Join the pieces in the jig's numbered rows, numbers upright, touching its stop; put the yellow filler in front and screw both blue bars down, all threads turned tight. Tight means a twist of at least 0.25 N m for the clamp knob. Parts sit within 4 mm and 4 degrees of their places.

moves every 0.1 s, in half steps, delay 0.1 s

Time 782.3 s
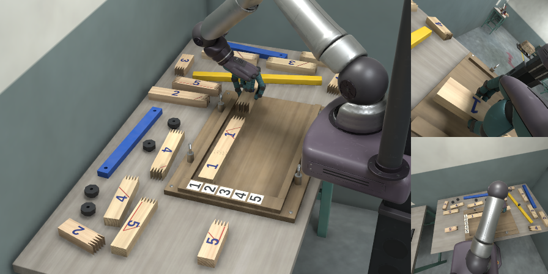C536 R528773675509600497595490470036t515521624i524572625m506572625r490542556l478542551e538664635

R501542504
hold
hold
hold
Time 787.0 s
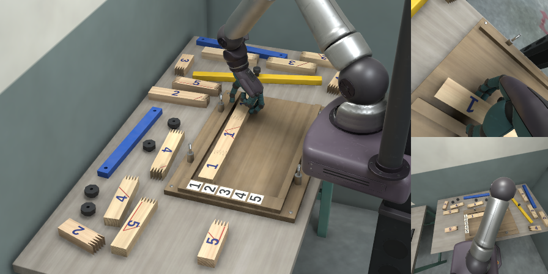C536 R522779670468594512588534468053t515513625i524581626m507581626r490540566l479539559e548650631

R463498466
R465498431e453486450
R461498404i499498500e436480423
R453498387m499497499e423478400
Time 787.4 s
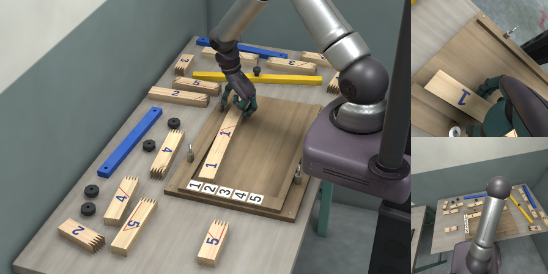C536 R516779665468594511588534468055t515513625i524583626m507583626r490540566l479539559e544650628

R453498379i499496500m499495499e423482390
R453498377i499496499e428486383
R453498377i499495499m499494499e438488385
R451498377e444492384
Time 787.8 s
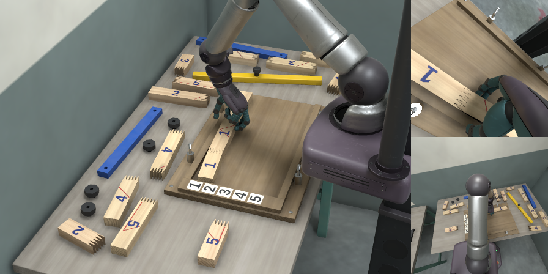C536 R509779646468594511589534468055t515513625i524583625m506583625r490540566l479539559e532647612

R453498377i500495500m499494499e452496383
R453498377e458500382
R453500377m500495500e463504377
R453498377e471506378
